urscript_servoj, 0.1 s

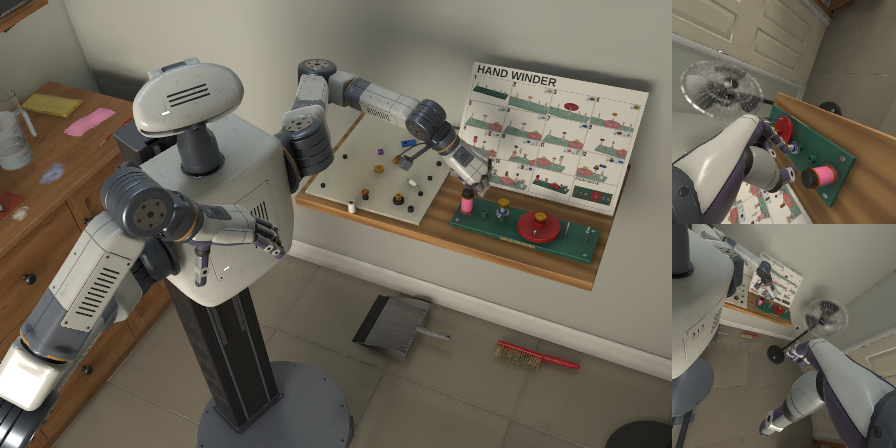R joints -66 130 126 118 -48 89 -172, 299 -118 458, -1 0 -100, 18 98 0, 96, tips 15 -12 123, 21 106 124, 4 106 125, -13 107 122, -28 104 102. L joints 103 138 -106 134 60 -54 -11, 259 561 114, 0 42 -91, -100 8 4, 9, tips 15 -29 124, 16 -63 124, 6 -43 73, -10 -40 66, -21 -39 59. Torso joints 694. Base. Camera 935 -439 1186, -55 46 -70, 70 71 -9
servoj([-1.1606, 2.2635, 2.1990, 2.0618, -0.8465, 1.5449, -3.0066]) # right
rq_move(0) # right
set_thumb([0.015, -0.012, 0.123]) # right
set_index([0.021, 0.106, 0.124]) # right
set_middle([0.004, 0.106, 0.125]) # right
set_ring([-0.013, 0.107, 0.122]) # right
set_little([-0.028, 0.104, 0.102]) # right
servoj([1.8052, 2.4085, -1.8485, 2.3393, 1.0440, -0.9473, -0.1847]) # left
rq_move(231) # left
set_thumb([0.015, -0.029, 0.124]) # left
set_index([0.016, -0.063, 0.124]) # left
set_middle([0.006, -0.043, 0.073]) # left
set_ring([-0.010, -0.040, 0.066]) # left
set_little([-0.021, -0.039, 0.059]) # left
set_torso([0.694])
set_base([0.000, 0.000, 0.0000])

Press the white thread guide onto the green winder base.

servoj([-1.1601, 2.2644, 2.1988, 2.0610, -0.8466, 1.5452, -3.0064]) # right
servoj([1.8511, 2.4397, -1.8817, 2.3776, 0.8130, -1.0992, 0.0711]) # left
rq_move(255) # left
set_thumb([0.017, -0.047, 0.118]) # left
set_index([0.018, -0.046, 0.119]) # left
set_middle([0.006, -0.043, 0.072]) # left
set_ring([-0.010, -0.040, 0.064]) # left
set_little([-0.021, -0.039, 0.057]) # left
set_base([0.000, 0.000, 0.0001])
